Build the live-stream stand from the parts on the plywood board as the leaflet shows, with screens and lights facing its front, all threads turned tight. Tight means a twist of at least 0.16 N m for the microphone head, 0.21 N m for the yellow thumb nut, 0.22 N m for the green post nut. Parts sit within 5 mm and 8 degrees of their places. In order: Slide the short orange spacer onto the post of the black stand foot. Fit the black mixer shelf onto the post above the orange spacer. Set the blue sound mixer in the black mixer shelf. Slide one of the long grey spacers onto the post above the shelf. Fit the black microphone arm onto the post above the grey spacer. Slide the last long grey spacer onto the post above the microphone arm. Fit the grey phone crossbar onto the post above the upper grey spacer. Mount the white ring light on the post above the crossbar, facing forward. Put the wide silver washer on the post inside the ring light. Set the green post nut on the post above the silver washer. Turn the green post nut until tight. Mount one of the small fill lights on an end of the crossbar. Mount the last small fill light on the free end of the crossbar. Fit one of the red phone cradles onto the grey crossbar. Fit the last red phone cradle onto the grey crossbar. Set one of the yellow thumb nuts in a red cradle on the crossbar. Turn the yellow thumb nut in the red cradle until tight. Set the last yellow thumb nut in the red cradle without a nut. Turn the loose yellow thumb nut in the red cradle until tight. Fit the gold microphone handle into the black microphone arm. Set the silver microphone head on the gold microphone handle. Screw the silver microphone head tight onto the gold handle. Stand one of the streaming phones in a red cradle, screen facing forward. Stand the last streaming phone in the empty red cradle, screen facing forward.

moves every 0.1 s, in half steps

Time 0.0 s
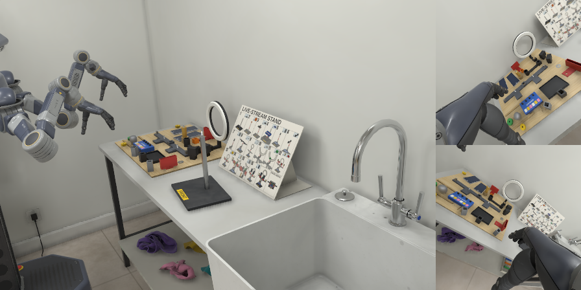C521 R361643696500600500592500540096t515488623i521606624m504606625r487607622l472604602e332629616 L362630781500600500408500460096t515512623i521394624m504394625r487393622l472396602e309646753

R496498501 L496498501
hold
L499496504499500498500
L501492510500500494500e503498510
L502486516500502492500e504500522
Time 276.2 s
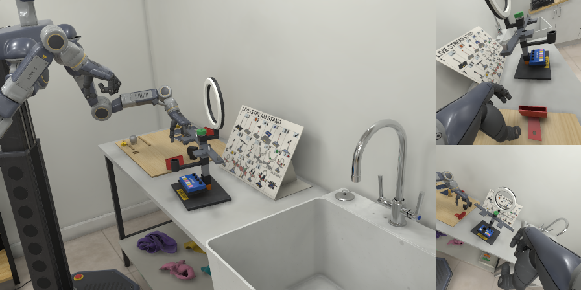C521 R401584590493598516591500542023t516520607i517574607m506543574r490540566l478539559e330587548 L442677734484596475416500554060t515490625i524416626m506416625r490460566l479461559e353636750

L559526579495480504500
L558524573494482502500
L551520565496486501500
L537514550498492501500
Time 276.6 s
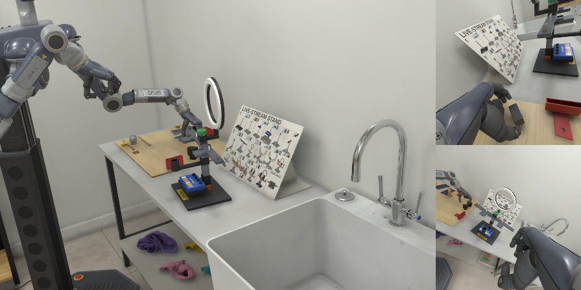C521 R402584590493598516591500542023t516520607i517574607m506543574r490540566l478539559e330587548 L455682749485594469410500543060t515490625i524416626m506416625r490460566l479461559e365628757

L522510533500494500500
L509504518
hold
hold
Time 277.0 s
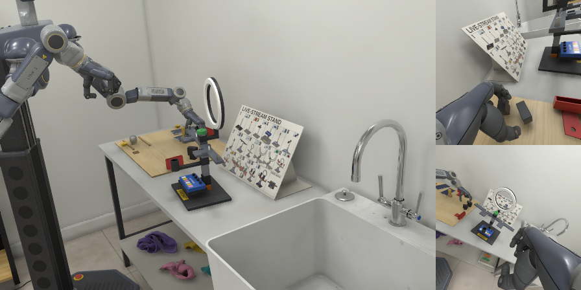C521 R401584590493598516591500542023t516520607i517574607m506543574r490540566l478539559e330587548 L457683752486594469409500542060t515490625i524416626m506416625r490460566l479461559e369625758

hold
L498500501
hold
L496502495
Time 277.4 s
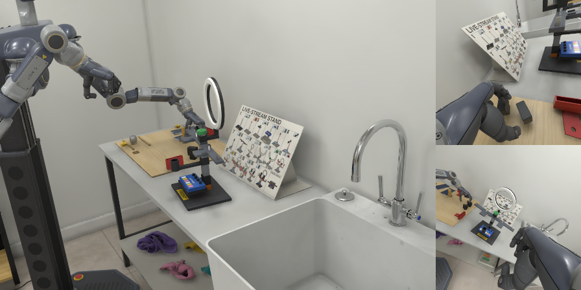C521 R401584590493598516591500542023t516520607i517574607m506543574r490540566l478539559e330587548 L457683752486594469409500542060t515490625i524416626m506416625r490460566l479461559e369625758

L492504486
L490508480e489508497
L490510478
L490512478
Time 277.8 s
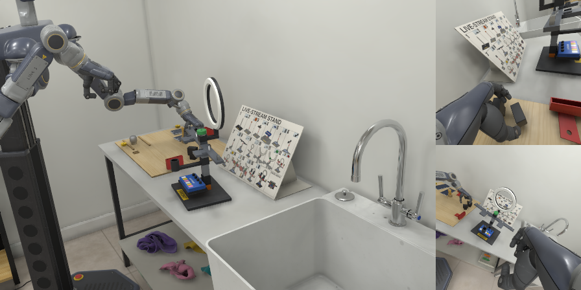C521 R401584590493598516591500542023t516520607i517574607m506543574r490540566l478539559e330587548 L455685747486594469409500542060t515490625i524416626m506416625r490460566l479461559e367627757

L490516480
L492516486500502500500
L494518493
L496522499
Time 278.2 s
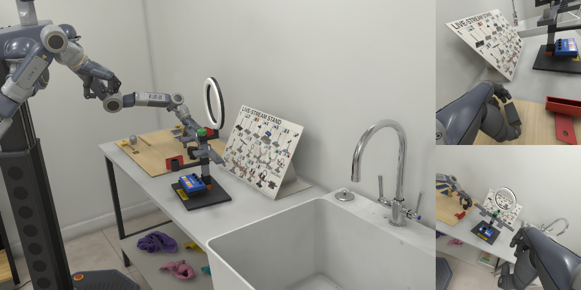C521 R401584590493598516591500542023t516520607i517574607m506543574r490540566l478539559e330587548 L454689745485594469409500542060t515490625i524416626m506416625r490460566l479461559e366629755

L498520501
L498514501
hold
L498500501
Lt500497500i500504500m500504500
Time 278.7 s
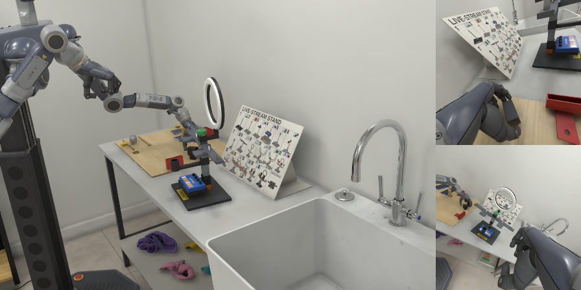C521 R401584590493598516591500542023t516520607i517574607m506543574r490540566l478539559e330587548 L454692745485594469409500542059t515490625i524416626m506416625r490460566l479461559e366629755

Lt500496500m500505500
Li500505500m500505500
Lt500496500i500505500m500505500
Lt500496500i500505500m500505500
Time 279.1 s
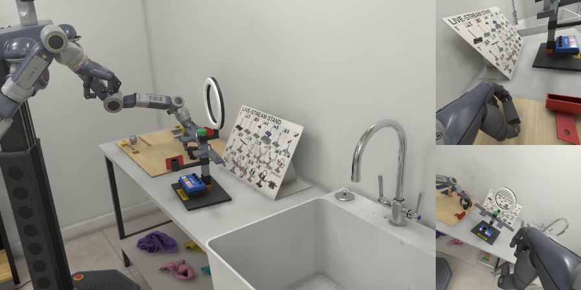C521 R401584590493598516591500542023t516520607i517574607m506543574r490540566l478539559e330587548 L454692745485594469409500542049t515486625i524422626m506422625r490460566l479461559e367629755

Lt500496500i500505500m500505500
Lt500496500i500505500m500505500
Lt500501500i500506500m500505500
Lt500497499i500501499m500501499
Lt500490498i499503499m500503498r500500498l500500499
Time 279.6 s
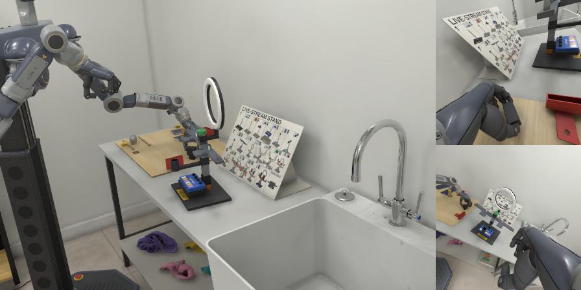C521 R401584590493598516591500542023t516520607i517574607m506543574r490540566l478539559e330587548 L454692745485594469409500542044t515485625i524427625m506427625r490460566l479461559e367629755

Lt501483497i499504499m500504498r500500497l501500497
Li499506499m500506498
Lt501485498i500508499m500508499r500500497
Lm500508498r500500497l501499498
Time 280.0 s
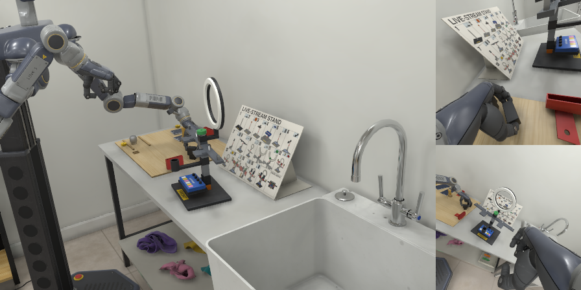C521 R401584590493598516591500542023t516520607i517574607m506543574r490540566l478539559e330587548 L454692745485594469409500542041t515482624i524426625m506426625r490460563l479461556e366629755

Ll501500498
Li499507499r500500497l500500498
Ll500500498
hold
Lr500499497l500499498
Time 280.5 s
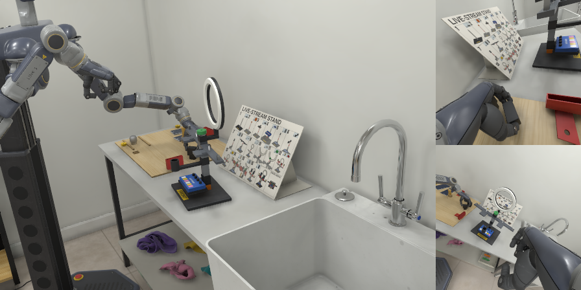C521 R401584590493598516591500542023t516520607i517574607m506543574r490540566l478539559e330587548 L454692745485594469409500542041t515483624i524426625m507427625r490460560l479460553e366629755

hold
L499498498
Lr500499499l500499499
hold
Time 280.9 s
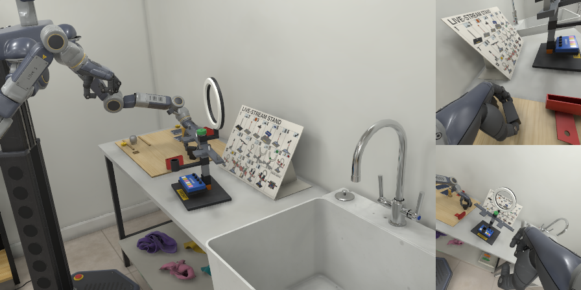C521 R401584590493598516591500542023t516520607i517574607m506543574r490540566l478539559e330587548 L454692744485594469409500542041t515483624i524426625m507427625r490459557l478459552e367629755

hold
L498486501t502485498r499499499l500499499
L498474501
L499460496500496500500
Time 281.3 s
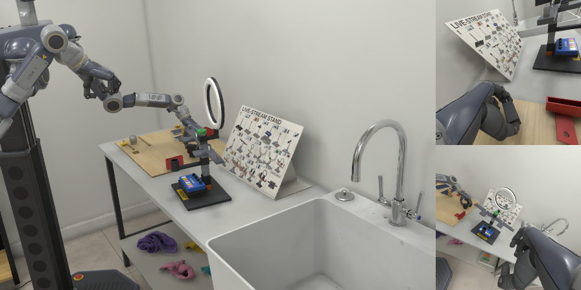C521 R402584590493598516591500542023t516520607i517574607m506543574r490540566l478539559e330587548 L454688744486594469409500542041t516483624i524426625m507427625r490458556l478458551e366629755

L499448490500490500500
L503434481500484500500
L506422469498478501500
L508414461498472501500
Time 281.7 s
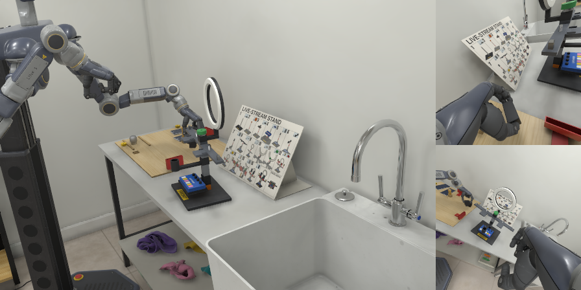C521 R401584590493598516591500542023t516520607i517574607m506543574r490540566l478539559e330587548 L456673739490594467404500528041t516483624i524426625m507427625r490458556l478458551e361632754

L509414456500468500500e487508491
L510416454500466500500
L510420454498466501500
L509420452499466502500
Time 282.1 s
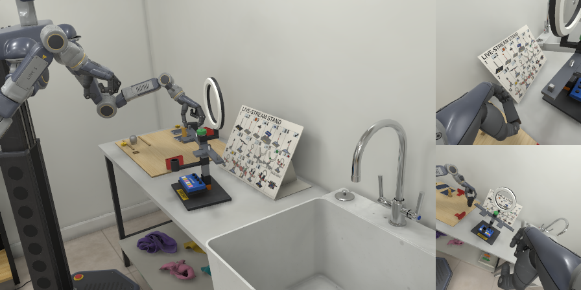C521 R401584590493598516591500542023t516520607i517574607m506543574r490540566l478539559e330587548 L459655728499594466400500503041t516483624i524426625m507427625r490458556l478458551e360633751

L511420451501464502500
L513416451500466500500
L511416449498468501500
L510422454498472501500
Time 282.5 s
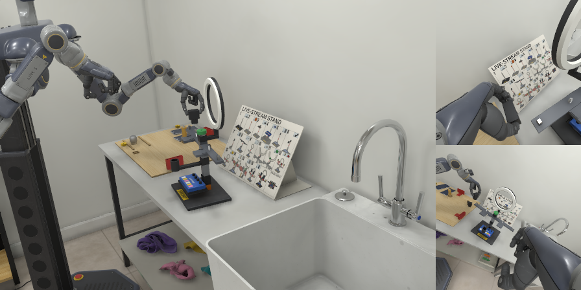C521 R402584590493598516591500542023t516520607i517574607m506543574r490540566l478539559e330587548 L462637717507594467403499478041t516483624i524426625m507427625r490458556l478458551e367631749

L510430460500478500500
L507446471500486500500t500485497r500499499
L503464481498492501500
L500482492
